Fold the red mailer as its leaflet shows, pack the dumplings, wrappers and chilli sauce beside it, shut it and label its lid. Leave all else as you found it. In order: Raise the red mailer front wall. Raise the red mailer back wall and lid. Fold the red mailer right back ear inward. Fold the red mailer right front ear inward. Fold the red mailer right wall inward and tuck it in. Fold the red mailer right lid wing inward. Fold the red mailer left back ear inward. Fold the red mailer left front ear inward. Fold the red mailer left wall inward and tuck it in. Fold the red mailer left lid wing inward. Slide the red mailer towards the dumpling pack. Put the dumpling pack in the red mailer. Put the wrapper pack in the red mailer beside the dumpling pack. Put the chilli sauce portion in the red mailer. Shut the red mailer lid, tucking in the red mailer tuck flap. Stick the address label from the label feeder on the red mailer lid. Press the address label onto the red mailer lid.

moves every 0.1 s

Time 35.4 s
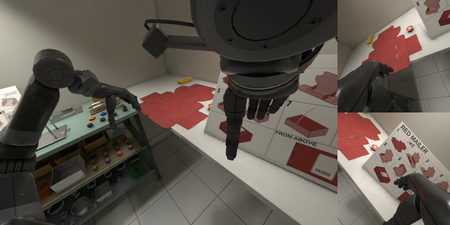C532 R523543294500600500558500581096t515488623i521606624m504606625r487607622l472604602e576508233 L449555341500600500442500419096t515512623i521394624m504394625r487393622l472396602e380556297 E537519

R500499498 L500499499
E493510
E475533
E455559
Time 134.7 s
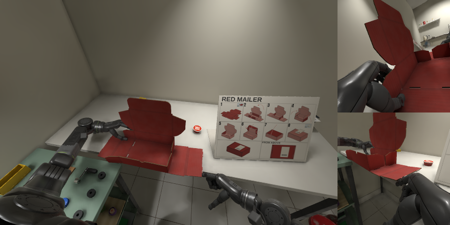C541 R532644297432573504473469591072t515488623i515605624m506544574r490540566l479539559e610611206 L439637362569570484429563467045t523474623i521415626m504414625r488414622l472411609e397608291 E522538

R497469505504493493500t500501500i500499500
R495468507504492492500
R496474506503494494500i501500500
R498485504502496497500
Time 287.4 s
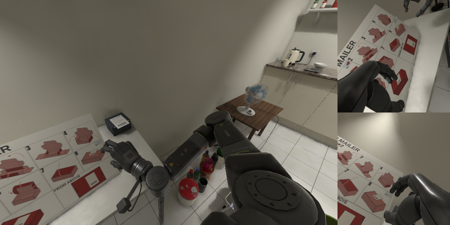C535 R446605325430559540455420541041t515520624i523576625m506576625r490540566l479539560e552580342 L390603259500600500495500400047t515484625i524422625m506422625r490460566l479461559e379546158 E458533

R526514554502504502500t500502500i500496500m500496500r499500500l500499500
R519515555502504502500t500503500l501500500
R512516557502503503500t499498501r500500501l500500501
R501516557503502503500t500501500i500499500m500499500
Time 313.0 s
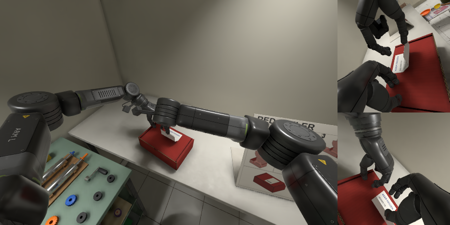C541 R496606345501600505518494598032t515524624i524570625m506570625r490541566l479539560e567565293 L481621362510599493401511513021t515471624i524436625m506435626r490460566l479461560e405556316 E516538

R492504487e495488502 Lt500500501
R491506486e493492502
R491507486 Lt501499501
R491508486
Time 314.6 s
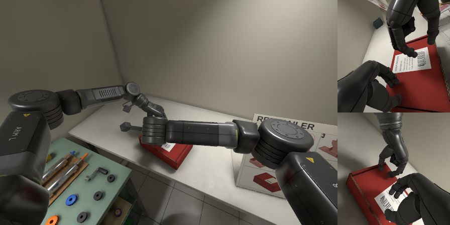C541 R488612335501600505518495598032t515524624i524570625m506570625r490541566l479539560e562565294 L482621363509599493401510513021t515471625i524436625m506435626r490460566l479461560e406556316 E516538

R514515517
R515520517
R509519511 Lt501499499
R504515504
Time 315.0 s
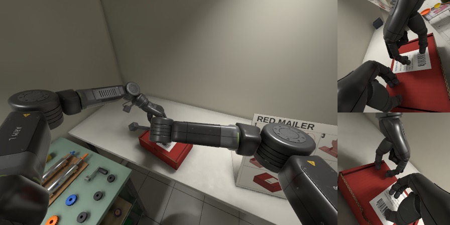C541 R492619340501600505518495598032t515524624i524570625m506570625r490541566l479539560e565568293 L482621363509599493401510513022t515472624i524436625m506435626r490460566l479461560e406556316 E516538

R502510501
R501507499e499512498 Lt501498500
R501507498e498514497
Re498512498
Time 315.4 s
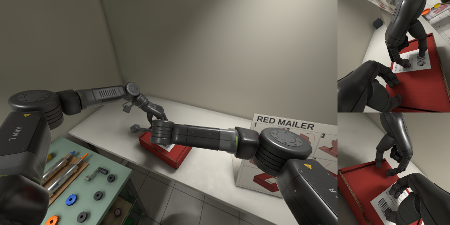C541 R493622341501600505518495598031t514524624i524570625m506570625r490541566l479539560e565572293 L482621363509599493401510513022t515472624i524436625m506435626r490460566l479461560e406556317 E516538

hold
Rt501499501
Rt501498501 Lt502497501
hold
hold
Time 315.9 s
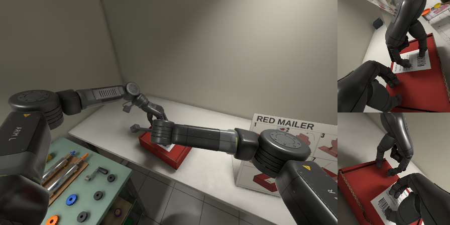C541 R492622341500600505518495598030t514525624i524570625m506570625r490541566l479539560e565573293 L481621363509599493401510513021t514471625i524436625m506435626r490460566l479461560e406556317 E516538

hold
R502508501496500503500t502497501
R503510501492500506500 Lt502497499
R503509501492500505500
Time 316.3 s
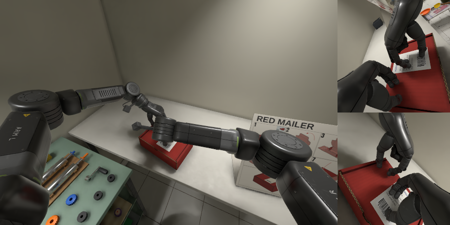C541 R493622342497600501518500598031t515523625i524569625m506568624r490541566l479539560e566574292 L481621363509599493401510513021t514471625i524436625m506435626r490460566l479461560e406556317 E516538

Lt503498499
Rt499501500m500503502
Ri500502501
Rm500504503
Ri500503502
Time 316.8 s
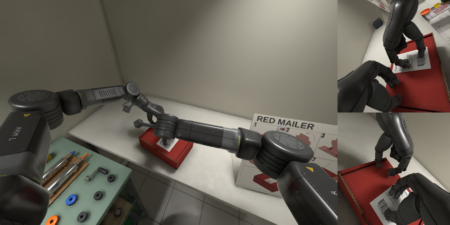C541 R493622342495600499518502598030t515523625i524568625m506568624r490541566l479539560e566574292 L481621363509599493401510513021t515471624i524436625m506435626r490460566l479461560e406556317 E516538

Rm500505503
R501504497i500504501 L501499498
R501495497m500506503 L501489498
R502484498 L501479499
R502475498i500501500 L500472499t499501501
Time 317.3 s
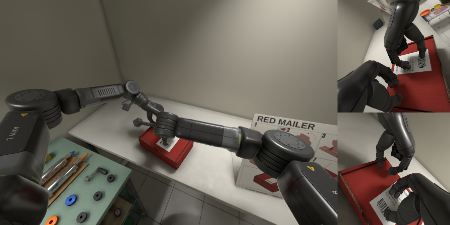C541 R493619341495600497518504598034t515523625i524572626m506573627r490541566l479539560e566573291 L482617362510599493401511514019t517469624i524436625m506435626r490460566l479461560e405554315 E516538

R504471493501499500500t500498500i500501500m500501499 L495473497501498501500t498504501i500497500m500497500
R508475486503498500500m500499498e511485500 L489478496502495502500t498504500
R512480480505496499500t500496499i500503499m500501498e517488498 L484483496503494502500t499505500i500495500m500496500
R515484477506495498500m500502499 L482487496503493502500m500497500
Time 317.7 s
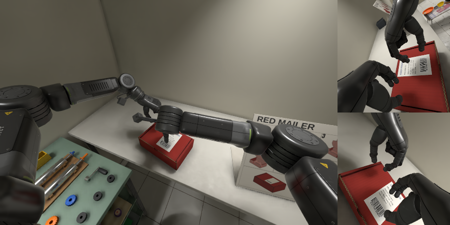C541 R495610337496600500516500599037t515521625i524573626m506573625r490541566l479539560e571568292 L478609361508600495401509509027t515474625i524432625m506432626r490460566l479461560e400550312 E516538

R516487476506495498500t500497500i500503500m500503500 L481490496503493503500t500504500i500497500m500497500
R516487477506495499500t500496500i500503500m500504500 L481490496503493503500t500504500i500497500m500497500e483491487
R516488477506495499500t500494500i500505500m500505500 L481490496503493503500t500504500i500497500m500497500e483490486
R516488476506495498500 L482489496503493503500t500504500i500496500m500496500
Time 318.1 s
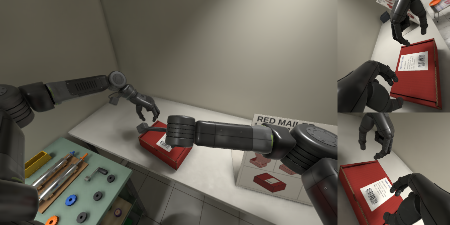C541 R501605329497600509509492599047t515516624i524578625m506578625r490541566l479539560e579566289 L470605360505600500400505500036t515478625i524428626m506428626r490460566l479461560e393547307 E516538

R516488476506495498500t500496500i500504500m500503500 L482490496503493503500t500504500m500496500
R516488476506495498500t500497500i500504500m500504500 L482490496503493503500t500505500i500496500m500495500
R516488477506495498500t500496500i500504500m500505500 L482490496503493502500i500497500
R516488477506495498500t500496500i500504500m500504500 L482490496504493502500t500505500i500495500m500496500
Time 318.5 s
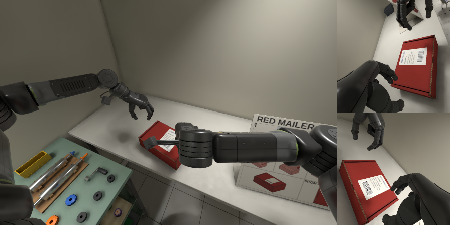C541 R507601320499599517502483599057t515511624i524583625m506583625r490541566l479539560e587564287 L463602360501600504400502490046t515484625i524423626m507422626r490460566l479461560e387545301 E516538

R514491481504495499500 L485492497503494502500t500503500
R508495489m500501500
R503498496
R500499499500500500500
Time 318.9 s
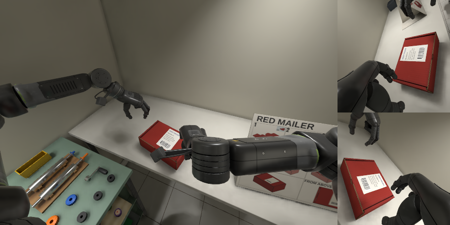C541 R511598316499598521497479598062t515509624i524585625m506585625r490541566l479539560e591563285 L459600359499600507401500485052t515486625i524420626m507420626r490460566l479461560e384545298 E516538

hold
hold
hold
hold
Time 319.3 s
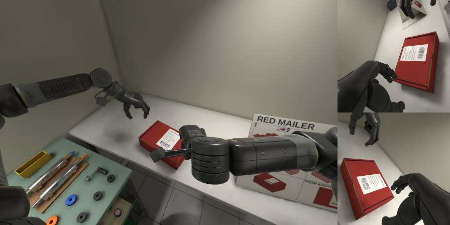C541 R510598316499598521497479598062t515508624i524585625m506585625r490541566l479539560e591563285 L459600359499600507401500485052t515486625i524420626m507420626r490460566l479461560e384545298 E516538

hold
R501500498
hold
hold
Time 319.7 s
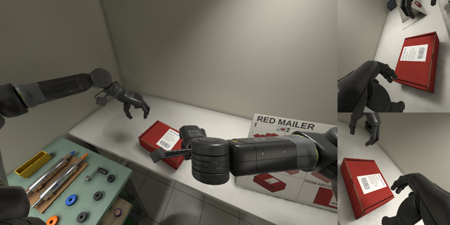C541 R510598315499598521497479598062t515508624i524585625m506585625r490541566l479539560e591563284 L459600359499600507401500485052t515486625i524420626m507420626r490460566l479461560e384545298 E516538

hold
hold
hold
hold
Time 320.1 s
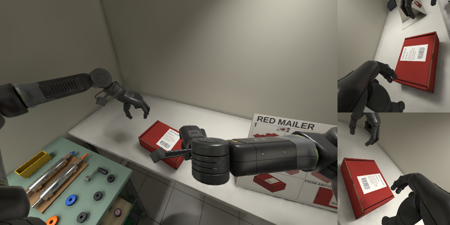C541 R510598315499598521497479598062t515508624i524585625m506585625r490541566l479539560e591563284 L459600359499600507401500485052t515486625i524420626m507420626r490460566l479461560e384545298 E516538

done
